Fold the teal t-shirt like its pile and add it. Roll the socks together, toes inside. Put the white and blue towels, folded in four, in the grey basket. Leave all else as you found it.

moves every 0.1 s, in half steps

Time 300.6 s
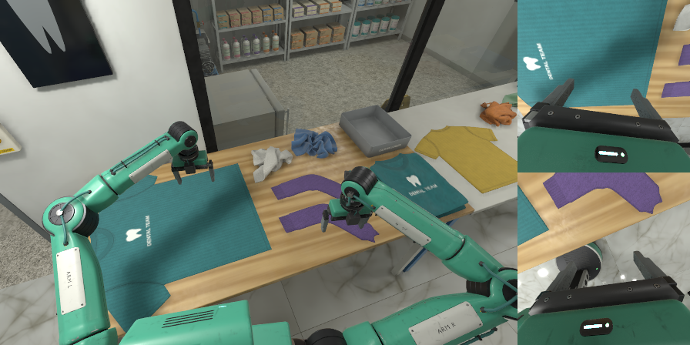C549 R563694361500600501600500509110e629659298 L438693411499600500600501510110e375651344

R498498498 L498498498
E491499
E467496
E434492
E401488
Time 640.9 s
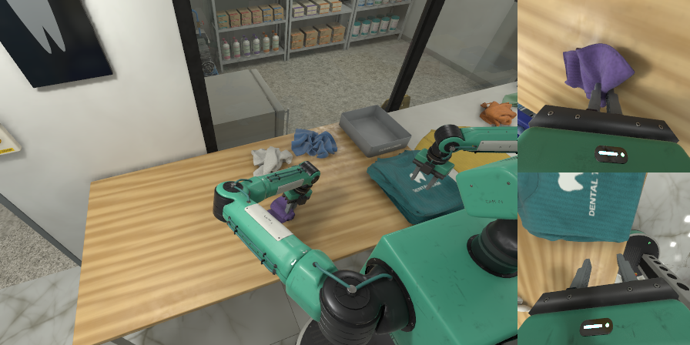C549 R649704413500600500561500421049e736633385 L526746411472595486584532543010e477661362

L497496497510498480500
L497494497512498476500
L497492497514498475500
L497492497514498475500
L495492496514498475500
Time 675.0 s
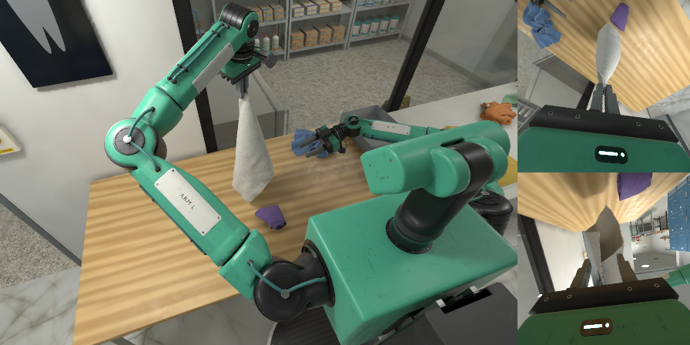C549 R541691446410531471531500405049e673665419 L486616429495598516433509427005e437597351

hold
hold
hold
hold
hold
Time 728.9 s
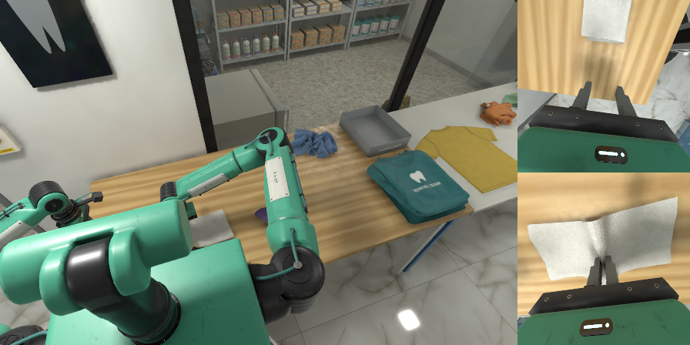C549 R425732383500600500593500538008e510644400 L364698358509600502530500405046e301657285

R503456499
R502456501
R503456499
R503456499
R503456499
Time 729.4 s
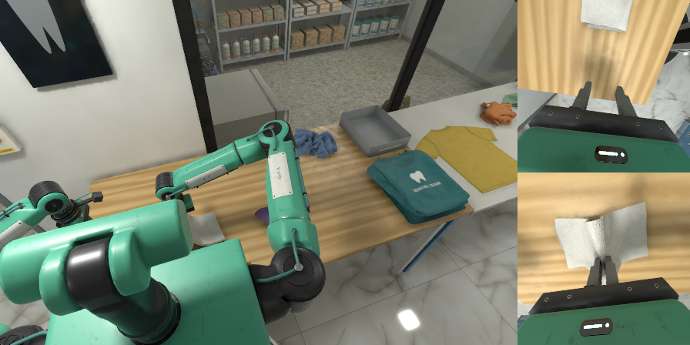C549 R425720383500600500593500538008e512637400 L364698358509600502530500405046e301657285

R503456499
R503454499e499474497
R503456499e499474497
R503456499e503472497
R503456499e503478497
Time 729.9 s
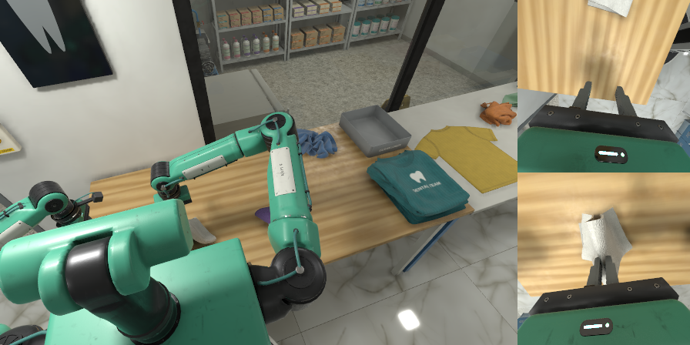C549 R425708383500600500593500538008e514630399 L364699358509600502530500405046e301657285

R503456499
R503456499
R503456499
R503456499
R503460499
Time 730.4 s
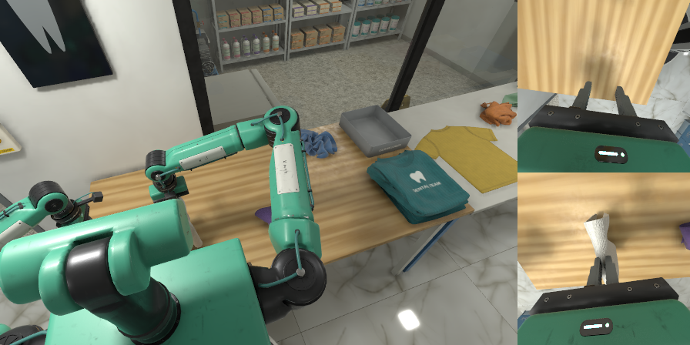C549 R425697383500600500593500538008e515624398 L364698358509600502530500405046e301657285

R503466499
R503476499
R503482499
hold
hold
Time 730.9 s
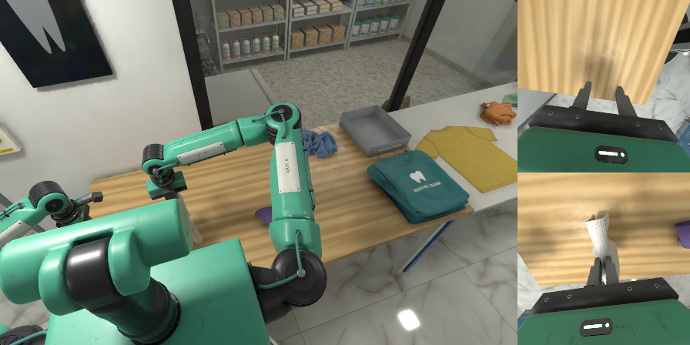C549 R425692383500600500593500538008e516621398 L364698358509600502530500405046e301657285

R503498499
hold
hold
hold
hold
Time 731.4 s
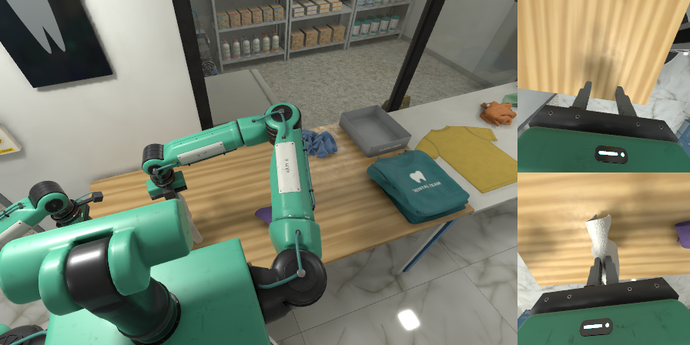C549 R425692383500600500593500538008e516621398 L364698358509600502530500405046e301657285

hold
hold
hold
hold
hold
